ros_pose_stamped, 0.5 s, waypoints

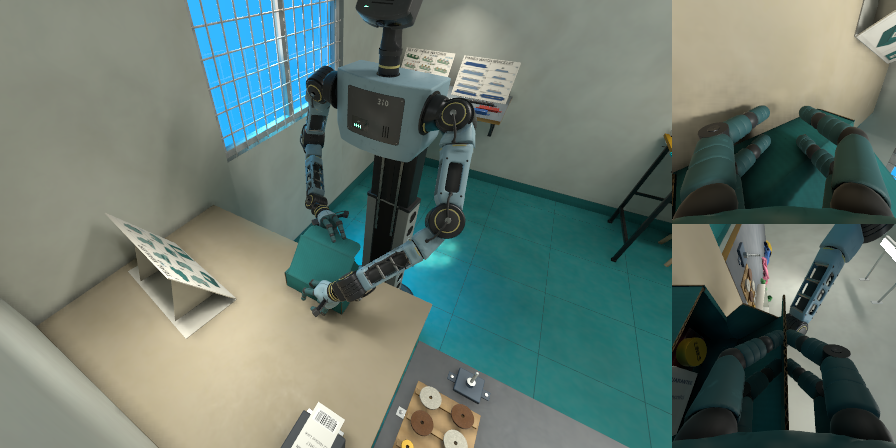R 321 28 985, 48 88 2, -2 -1 100, 0, tips 19 -6 129, 19 7 131, -19 5 131, -19 -7 131. L 487 52 848, 9 -64 -76, 7 -76 64, 30, tips 19 23 131, 19 -23 131, -19 -23 131, -19 22 131. Base. Camera 900 484 1711, -58 -47 -67, -63 78 0
right_pose: {position: {x: 0.3208, y: 0.0280, z: 0.9854}, orientation: {x: 0.171, y: 0.681, z: 0.689, w: 0.182}}
right_gripper: {position: 0.0000}
right_thumb: {thumb_x: 0.0188, thumb_y: -0.0055, thumb_z: 0.1294}
right_index: {index_x: 0.0186, index_y: 0.0068, index_z: 0.1311}
right_middle: {middle_x: -0.0186, middle_y: 0.0051, middle_z: 0.1308}
right_ring: {ring_x: -0.0186, ring_y: -0.0073, ring_z: 0.1308}
left_pose: {position: {x: 0.4873, y: 0.0517, z: 0.8479}, orientation: {x: 0.938, y: 0.048, z: 0.031, w: 0.342}}
left_gripper: {position: 0.0298}
left_thumb: {thumb_x: 0.0186, thumb_y: 0.0232, thumb_z: 0.1310}
left_index: {index_x: 0.0186, index_y: -0.0228, index_z: 0.1313}
left_middle: {middle_x: -0.0186, middle_y: -0.0232, middle_z: 0.1311}
left_ring: {ring_x: -0.0186, ring_y: 0.0224, ring_z: 0.1312}
base: {forward: 0.0000, left: 0.0000, turn_left: 0.000}

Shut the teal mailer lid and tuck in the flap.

right_pose: {position: {x: 0.3346, y: 0.0302, z: 0.9664}, orientation: {x: 0.004, y: 0.600, z: 0.724, w: 0.341}}
right_thumb: {thumb_x: 0.0188, thumb_y: 0.0128, thumb_z: 0.1190}
right_index: {index_x: 0.0186, index_y: -0.0276, index_z: 0.1049}
right_middle: {middle_x: -0.0186, middle_y: -0.0271, middle_z: 0.1076}
right_ring: {ring_x: -0.0186, ring_y: 0.0277, ring_z: 0.1043}
left_pose: {position: {x: 0.4866, y: 0.0521, z: 0.8483}, orientation: {x: 0.938, y: 0.049, z: 0.030, w: 0.342}}
left_gripper: {position: 0.0299}
left_thumb: {thumb_x: 0.0186, thumb_y: 0.0233, thumb_z: 0.1310}
left_index: {index_x: 0.0186, index_y: -0.0224, index_z: 0.1312}
left_middle: {middle_x: -0.0186, middle_y: -0.0229, middle_z: 0.1310}
left_ring: {ring_x: -0.0186, ring_y: 0.0245, ring_z: 0.1312}
